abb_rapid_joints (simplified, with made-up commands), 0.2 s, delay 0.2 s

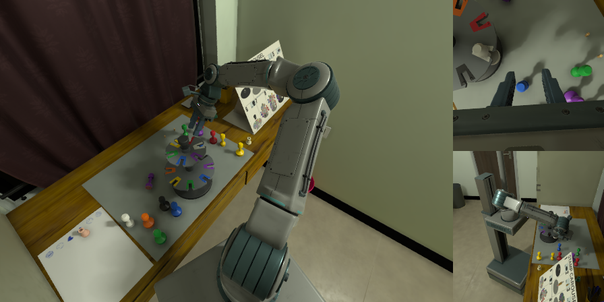R joints 62 57 67 92 -24 63 96, 577 -97 133, 1 50 -87, 100 -5 -1, 38. Torso joints 558. Base. Camera -10 109 697, 56 -34 -75, -52 -85 0
MoveAbsJ [62.1,57.5,66.7,92.0,-23.8,63.3,96.5], v10, fine, tool0;
g_MoveTo 38.3;
Set_torso [557.9];
Set_base [0.0,0.0,0.0];

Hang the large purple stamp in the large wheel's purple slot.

MoveAbsJ [57.8,53.4,54.4,90.5,-20.3,40.7,125.6], v300, fine, tool0;
